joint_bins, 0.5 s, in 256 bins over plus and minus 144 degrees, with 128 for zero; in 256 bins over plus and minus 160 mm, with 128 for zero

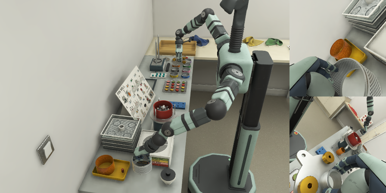R joints 147 44 -29 86 -28 -68 -113, 389 -443 272, 0 0 -100, -1 100 0, 35, tips 13 15 104, 20 62 106, 5 63 105, -9 36 47. L joints 110 76 40 78 23 -7 -81, 504 526 145, 0 0 -100, -100 1 0, 49, tips 12 3 105, 13 -81 106, 5 -37 62, -7 -28 56. Torso joints 816. Base. Camera 263 1377 1118, 19 -81 -55, -98 -20 -5

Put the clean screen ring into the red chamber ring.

128 128 128 128 128 128 128 63 128 128 128 128 128 128 128 128 128 128 128 128 143 132 132 150 148 142 138 222 128 128 128 128 128 128 128 128 128 128 128 128 128 128 128 128
